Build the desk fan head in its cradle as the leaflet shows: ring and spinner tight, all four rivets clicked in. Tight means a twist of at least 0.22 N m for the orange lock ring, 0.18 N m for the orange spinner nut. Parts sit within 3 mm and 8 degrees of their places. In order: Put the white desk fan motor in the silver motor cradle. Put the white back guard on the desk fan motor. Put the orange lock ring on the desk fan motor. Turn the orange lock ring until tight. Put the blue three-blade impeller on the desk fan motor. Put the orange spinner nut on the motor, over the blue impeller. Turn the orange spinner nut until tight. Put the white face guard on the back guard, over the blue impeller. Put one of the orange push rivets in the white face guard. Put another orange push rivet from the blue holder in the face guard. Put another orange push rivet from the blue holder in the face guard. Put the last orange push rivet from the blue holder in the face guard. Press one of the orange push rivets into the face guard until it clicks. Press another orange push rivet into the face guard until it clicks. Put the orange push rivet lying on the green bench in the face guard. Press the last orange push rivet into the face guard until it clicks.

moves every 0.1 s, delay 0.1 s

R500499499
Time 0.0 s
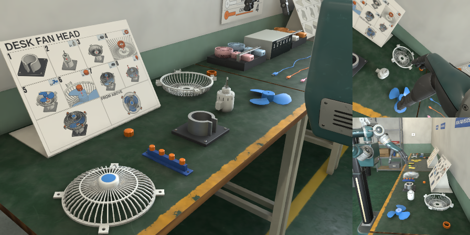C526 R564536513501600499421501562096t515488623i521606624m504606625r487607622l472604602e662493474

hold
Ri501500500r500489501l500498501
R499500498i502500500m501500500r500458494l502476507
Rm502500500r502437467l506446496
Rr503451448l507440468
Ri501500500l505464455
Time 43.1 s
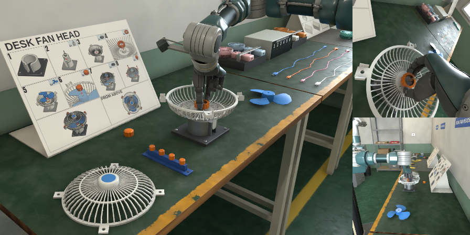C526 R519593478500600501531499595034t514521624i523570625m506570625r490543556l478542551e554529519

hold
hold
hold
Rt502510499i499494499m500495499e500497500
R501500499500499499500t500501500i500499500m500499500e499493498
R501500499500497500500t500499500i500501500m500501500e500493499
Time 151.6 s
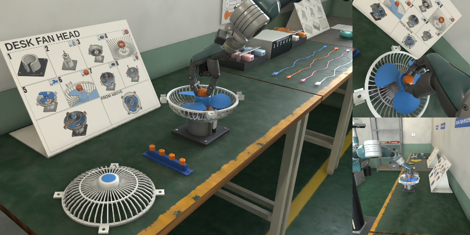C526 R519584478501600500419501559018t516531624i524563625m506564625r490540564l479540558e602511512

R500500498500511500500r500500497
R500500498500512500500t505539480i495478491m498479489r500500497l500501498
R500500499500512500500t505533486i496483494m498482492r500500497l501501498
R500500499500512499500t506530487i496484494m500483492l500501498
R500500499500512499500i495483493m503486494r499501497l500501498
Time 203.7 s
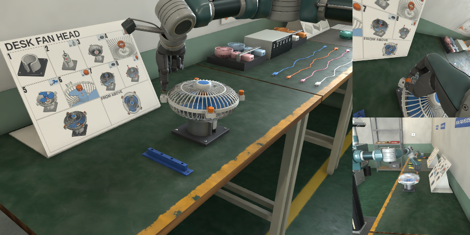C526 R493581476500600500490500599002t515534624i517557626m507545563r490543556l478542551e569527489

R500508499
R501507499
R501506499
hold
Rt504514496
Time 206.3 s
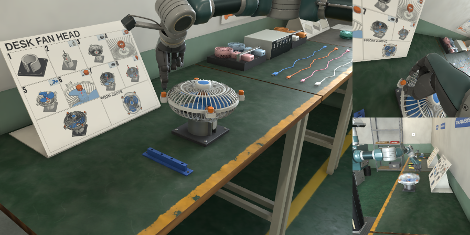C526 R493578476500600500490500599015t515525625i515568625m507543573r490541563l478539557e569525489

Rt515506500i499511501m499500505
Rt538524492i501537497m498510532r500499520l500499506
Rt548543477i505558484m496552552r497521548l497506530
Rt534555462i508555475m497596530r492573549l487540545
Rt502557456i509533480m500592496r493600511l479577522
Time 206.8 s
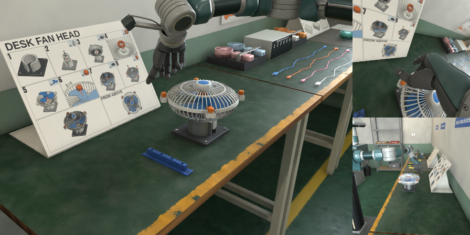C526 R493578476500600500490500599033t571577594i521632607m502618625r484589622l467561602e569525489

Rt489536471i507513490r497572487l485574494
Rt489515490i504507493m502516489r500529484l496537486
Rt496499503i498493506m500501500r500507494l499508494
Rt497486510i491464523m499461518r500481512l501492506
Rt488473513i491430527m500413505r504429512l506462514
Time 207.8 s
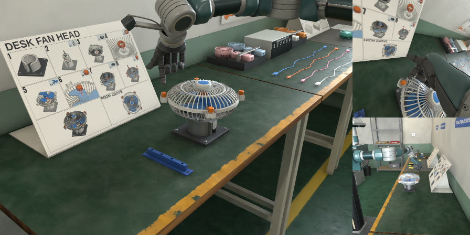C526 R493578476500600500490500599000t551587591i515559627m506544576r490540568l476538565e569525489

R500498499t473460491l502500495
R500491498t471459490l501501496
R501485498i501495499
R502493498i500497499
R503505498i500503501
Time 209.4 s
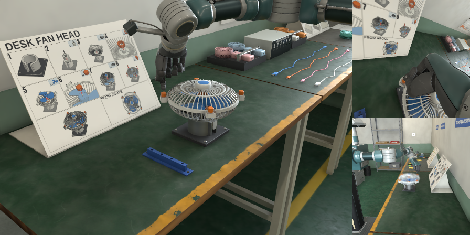C526 R493582475500600499490501599000t531554582i519537620m506544574r490540566l478539560e569528490

R500503499t491491499i498509504
R499503499
R497504498t491490499
R497504498
R497504498
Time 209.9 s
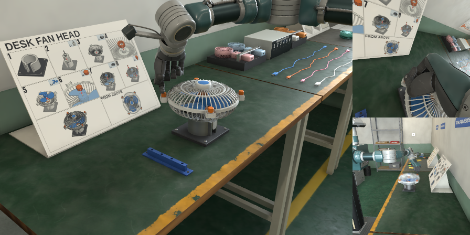C526 R492584475500600499490501599000t531554582i519538621m506544574r490540566l478539560e568529489

R498504499
R499505499
R500506499i498510504e498500498
R500506499i498512505
R500503499i498513505
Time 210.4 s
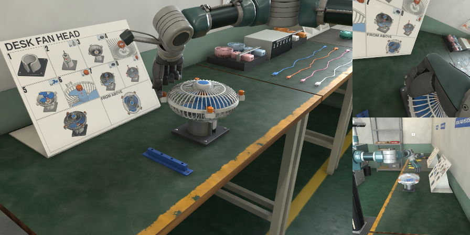C526 R491587475499600499490500599000t531554582i519537620m506544574r490540566l478539560e568529488

R501502499i497515505
Ri497516506
Ri497517506
Ri497518506
Ri497519506
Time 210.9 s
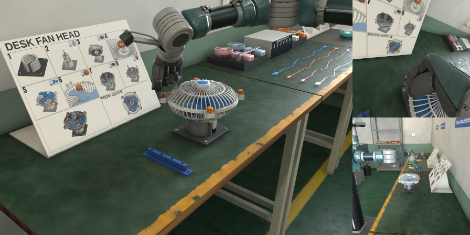C526 R491587475499600499490501599000t531554583i519538621m506544574r490540566l478539560e568530488

Ri496520507
Ri496521507
R501502500t491491498i496522507
Rt491490499i496524507
R502503499i496525507
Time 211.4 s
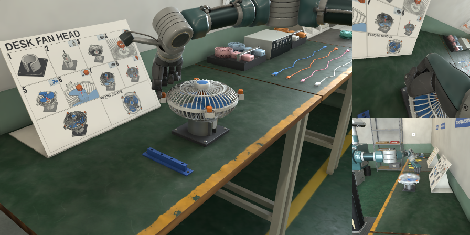C526 R491587475499600499490501599000t531556583i519538620m506544574r490540566l478539560e567530488

R502503499
R502503500i495529508
R502504500t491489498i495530508
Rt491489499
R503504500t491489498i495531507
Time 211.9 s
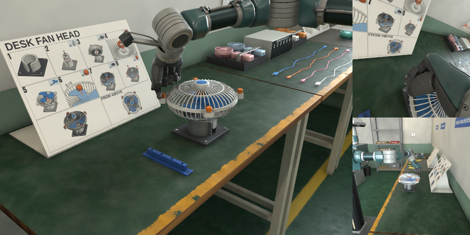C526 R490587474499600499489500599000t531556583i519540622m506544574r490540566l478539560e567530488

R503504501t491489499i495531507
Rt491490498
R503504502501500499500t491489499
Rt491489498
Rt491489499
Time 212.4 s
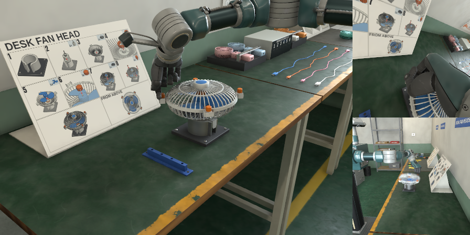C526 R490587474499600500489500599000t531556583i518542622m506544574r490540566l478539560e567530487

Rt491489498
R504502502t491489499
R506498503t491489498
R508495504500501499500t491489499i495529506
R509492503t491489498
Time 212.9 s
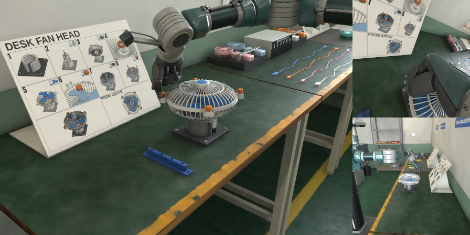C526 R492586475500600500490500599000t531556583i518542622m506544574r490540566l478539560e568529488

R508489503t491489499
R506485503500500499500t491489498i496528506
R504482502t491489499
R502480500t491489498i496523505
R501488499501500500500t491489499i498509503
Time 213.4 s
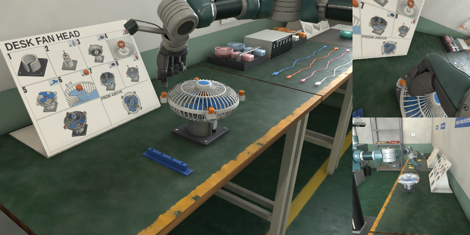C526 R494579476501600499490501599000t531556584i518544623m506544574r490540566l478539560e570526490

R500504498t491489497i499506502
R500513498t491489499i499505502
R500509499t491490497
Rt491490499
R501500499t491490497
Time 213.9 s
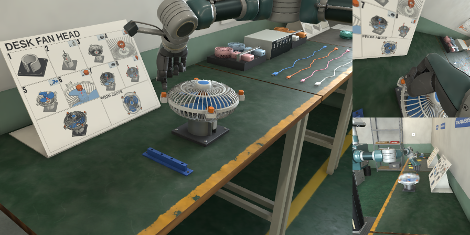C526 R494581476501600500490500599000t531555583i519540621m506544574r490540566l478539560e569527490

Rt491490499
Rt491490497
hold
R499500497t491490499
R498501496
R498502496t491491498
R499502498t491490499
R499503498
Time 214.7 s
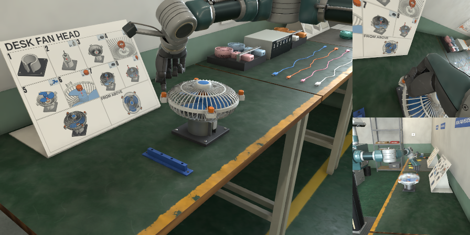C526 R493582475501600500490500599000t531554583i519539621m506544574r490540566l478539560e568528489

R498504498t491491497
R497504498t491490499
R497504499t491490498
R497504499t491491497
R498505498t491490499e497500498
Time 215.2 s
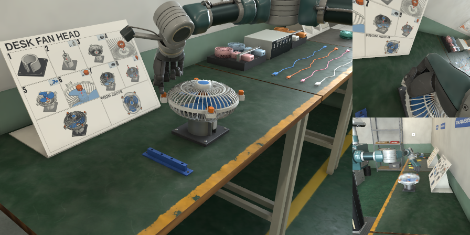C526 R492584474501600500490500599000t531554583i519539621m506544574r490540566l478539560e567529488

R499505498t491490498i498511504
R500505499t491491497i498512504
R501505500t491490499i498509504
R501504500t491491498
Rt491491497i498511504
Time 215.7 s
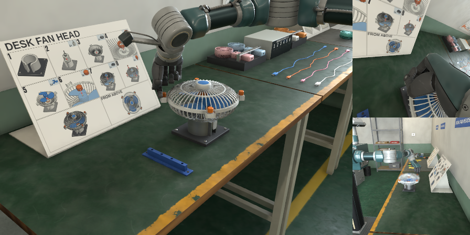C526 R491587474501600500490500599000t531554584i520535619m506544574r490540566l478539560e567530487

Rt491491499i497514506
Rt491491498i497519507
Rt491491497
Rt491491498i497518506
Ri497519506
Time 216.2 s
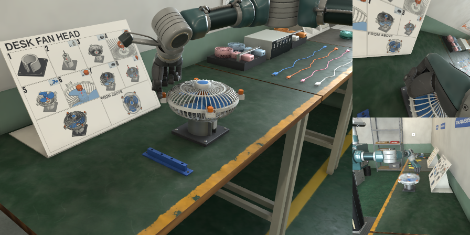C526 R491587474501600500490500599000t531553584i519539621m506544574r490540566l478539560e567530487

Rt491491497i497520506
R501502499t491491498i496521507
R501503499i496522507
Rt491491497i496523507
R502503500i496525507
R502504500t491490498i496526507
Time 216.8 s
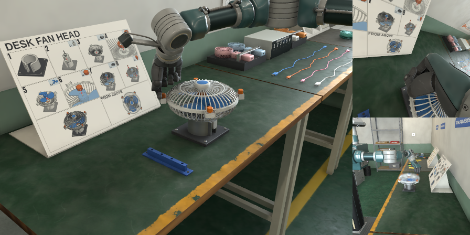C526 R491587474500600500490500599000t531554584i519539621m506544574r490540566l478539560e567530487

R502504500t491490497i495529508
R502504499t491490498i495528508
Rt491490497i495529508
Rt491490498i495531508
Rt491490496i495534509
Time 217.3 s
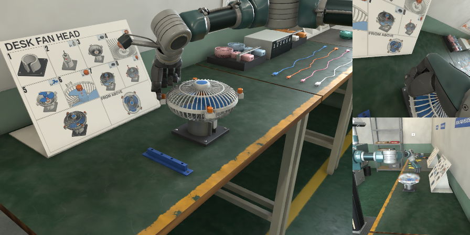C526 R490588474500600500490500599000t531556585i519537620m506544574r490540566l478539560e567530487

Rt491489498i494536509
Rt491489496i494537508
Rt491489498i495535507
Ri495534506
Rt491489496i495533505
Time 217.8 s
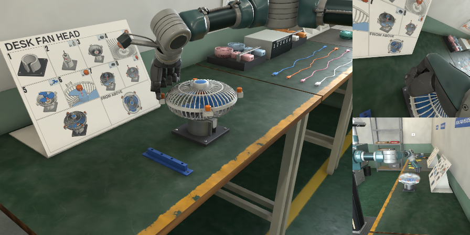C526 R490588474500600500489500599000t530556585i518543623m506544574r490540566l478539560e567530487

Rt491489498
Rt491490496i495534505
hold
Rt491489498
Rt491490496i496531505
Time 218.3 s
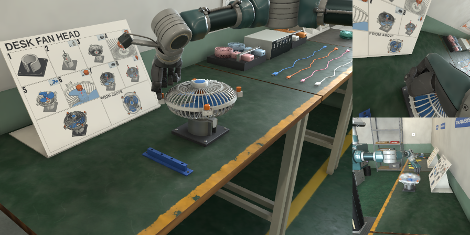C526 R491587474500600500489500599000t530556585i518546624m506544574r490540566l478539560e567530487

hold
R504503502500500499500t491489498
R506498502t491489496
R508495502500500499500
R508492503t491489498i495534505
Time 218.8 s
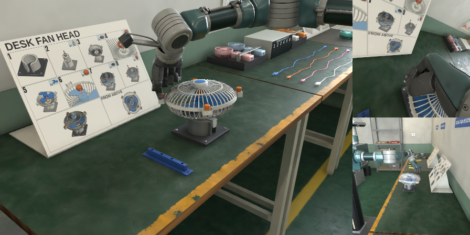C526 R492587474501600500489500599000t530556585i518544623m506544574r490540566l478539560e568530488

R507489502t491489496
R505485502
R504482501t491489498i496527504
R502480499t491489496i497522504
R501487499i499507502
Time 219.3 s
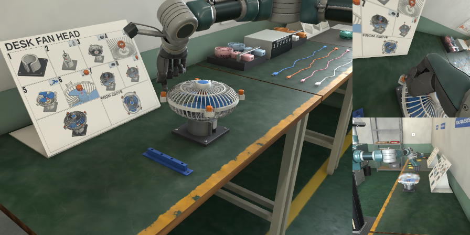C526 R494579475501600500489500599000t530556585i517548624m506544574r490540566l478539560e569526490

R500504498t491489498i500503501
R500514499t492490496i500502501e498505498
R501510499
Rt491491497
hold
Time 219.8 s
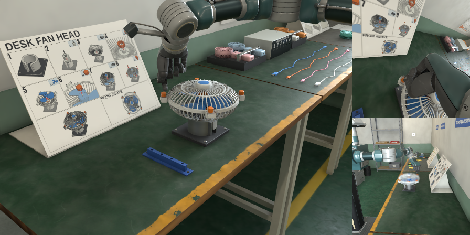C526 R494582475501600500489500599000t530553586i519540622m506544574r490540566l478539560e569527490

Rt492492496
R499500498t491492497
R497500498t492492495
R496500498t491492497
R498501498t492492495
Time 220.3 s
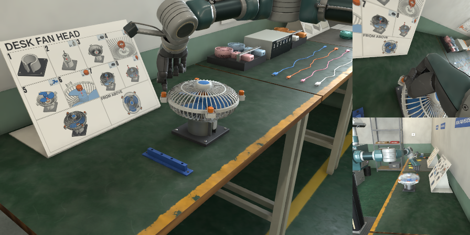C526 R493582475501600500489500599000t530553586i519540621m506544574r490540566l478539560e568527489

R499502498t491492497
R498503499t492492495
R497504499t491492497
R497505498t492492495
R497505498t491492497
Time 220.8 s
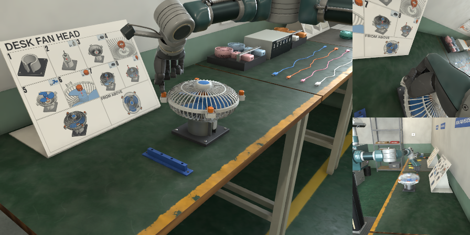C526 R492584475501600500489500599000t530553586i519540621m506544574r490540566l478539560e568528488

R498505499t492492495
R499505499t491492497
R500505499t492492495
R500505499t491492497
R501504499t492492495
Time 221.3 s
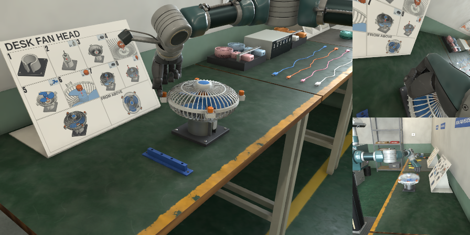C526 R491586474501600500489500599000t530553586i519539621m506544574r490540566l478539560e567530487

R501502499t491492497
Rt492492495i498511504
Rt491492497i498512505
Rt492492495i498514505
Rt491492497i497515505
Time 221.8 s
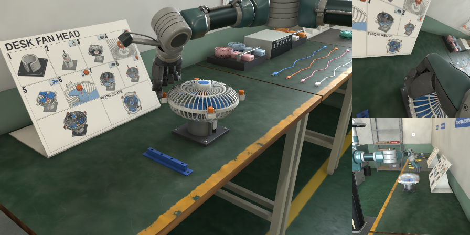C526 R491587474501600500489500599000t530552586i519540621m506544574r490540566l478539560e567530487

Rt493494496i497515505
Rt493494497i497516505
R501502499t493494496i497517506
Rt493494497i497518506
R501503499t493494496i497519506
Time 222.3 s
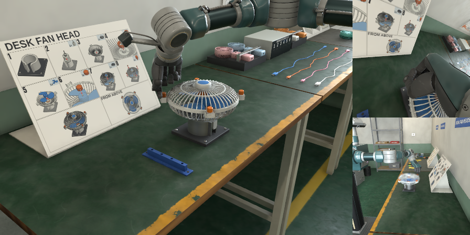C526 R491587474501600500489500599000t530553586i519539621m506544574r490540566l478539560e567530487

Rt492495494i496521506
R502503500t493493497i497521506
R502504500t493493495i497521506
Rt492492495i496522506
R503505500t493494496i496523506
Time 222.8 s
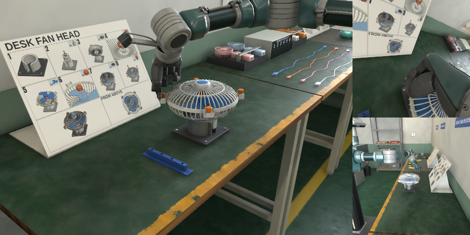C526 R490587474501600500489500599000t530553586i518541622m506544574r490540566l478539560e567530487

R503505500t492492495i496525507
R503505500t493494497i496526507
Rt492492497i496527507
Rt493494496i496528507
Rt492492494i496529506
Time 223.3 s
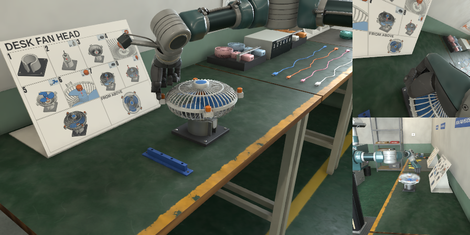C526 R490587474500600500489500599000t528549586i517547624m506544574r490540566l478539560e567530487

Rt495497496i497521504
Rt497498497i496522504
Ri496519504
R505505505t499499499
R507502507i496518503
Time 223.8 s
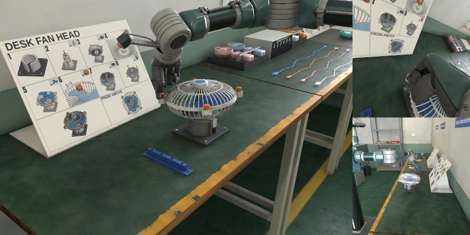C526 R490587473500600500489500599000t521545580i517551625m506544574r490540566l478539560e567530486

R509498508500501498500
R510495509i497518503
R510492508i497517504
R508488507i498511502
R505485501500501500500i499500500
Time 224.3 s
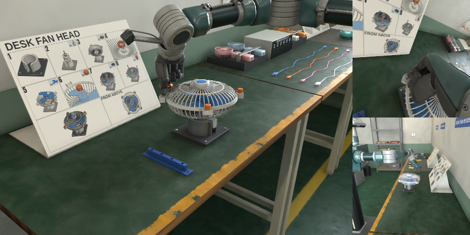C526 R494585476502600500490500599000t521545580i515565628m506544574r490540566l478539560e569529490

R502484498i502488498e500490500
R501485498i502487498e501489500
Ri501492499
Ri501494499
R500499499i501495499
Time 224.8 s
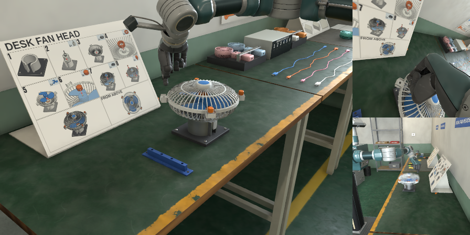C526 R494578476502600500490500600000t521545580i517551626m506544574r490540566l478539560e569525490

hold
hold
hold
hold
hold
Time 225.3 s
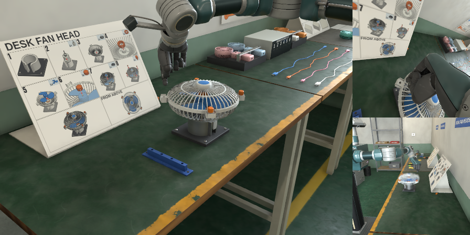C526 R494578476502600500490500600000t521544580i518547624m506544574r490540566l478539560e569525490

hold
R503489497500499501500
R507480494500497502500
R519479483500490502500e512482512
R533485471500483501500e517477516
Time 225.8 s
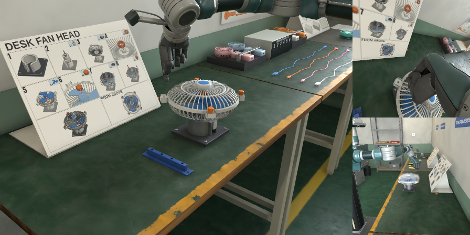C526 R498572473500600500483500599000t521544580i518547624m506544574r490540566l478539560e572520493

R542494464500479500500e519483517
R544502462500478499500
R542509463500478499500
R538514466500480499500
R526520476500486499500
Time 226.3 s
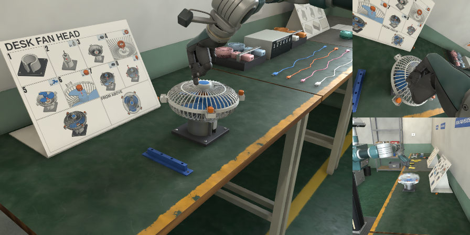C526 R520574454500600500447500585000t521544580i518547624m506544574r490540566l478539560e580517500

R513522487500493500500e501509503
R504515495
hold
R501500498
hold
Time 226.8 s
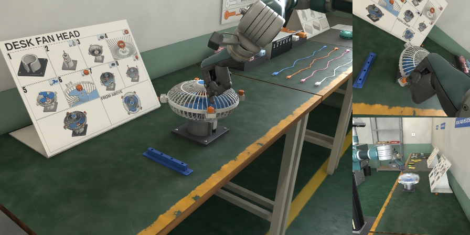C526 R523580451500600500442500581000t521544580i518547624m506544574r490540566l478539560e580520501

R500500499
R500502500
R500504500
R500505500
R500504499
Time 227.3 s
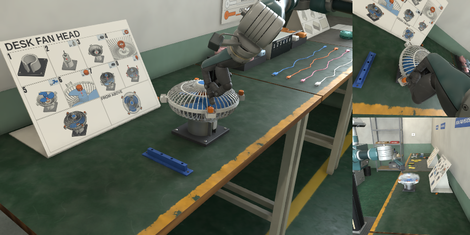C526 R523581451500600500442500581000t521544580i518547624m506544574r490540566l478539560e580521501

R500503498
R500504496
R501505495
R501504495
R501505495
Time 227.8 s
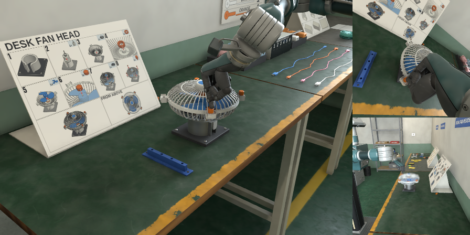C526 R523583450500600500442500581000t521544580i518546624m506544574r490540566l478539560e579522500

R500505496
R500506497i499502501
R500506498i499503501
R501506499
R501506499i499504501
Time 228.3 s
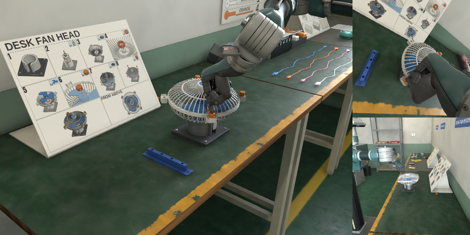C526 R523585449499600500442499581000t521544580i518546624m506544574r490540566l478539560e579524500

R500500499500500500500i499505502
R500500499500500499500
hold
hold
Ri499504501
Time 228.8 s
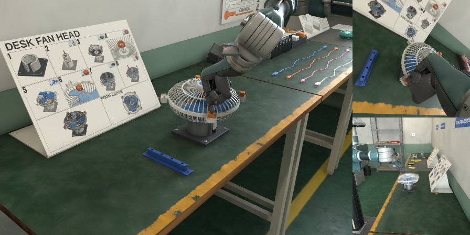C526 R523585449500600500442500581000t521544580i517546624m506544574r490540566l478539560e579524500

hold
Ri499503501
R501498500i499505502
R500493503
R500486505i499503501
R501479503i500499500
